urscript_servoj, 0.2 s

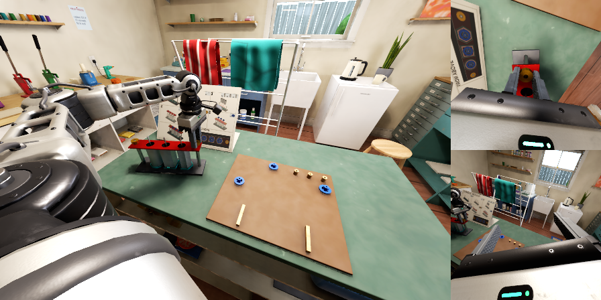R joints 53 57 -3 137 -102 64 3, 394 -161 457, 74 66 -7, 63 -66 40, 110. L joints 86 83 -83 101 -90 94 -50, 386 448 137, 0 0 -100, -93 -38 0, 26. Torso joints 434. Base. Head 41 38. Camera 105 57 461, 60 52 -61, 66 -75 0
servoj([0.9218, 0.9881, -0.0450, 2.3976, -1.7726, 1.1097, 0.0455]) # right
rq_move(0) # right
servoj([1.5096, 1.4477, -1.4457, 1.7559, -1.5680, 1.6346, -0.8786]) # left
rq_move(194) # left
set_torso([0.434])
set_base([0.000, 0.000, 0.0000])
set_head([0.7187, 0.6556])

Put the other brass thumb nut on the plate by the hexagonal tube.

servoj([0.9189, 0.9892, -0.0422, 2.3970, -1.7708, 1.1081, 0.0439]) # right
servoj([1.4943, 1.4449, -1.4286, 1.7604, -1.5717, 1.6397, -1.3335]) # left
rq_move(218) # left
set_base([0.000, 0.000, 0.0001])
set_head([0.7168, 0.6556])
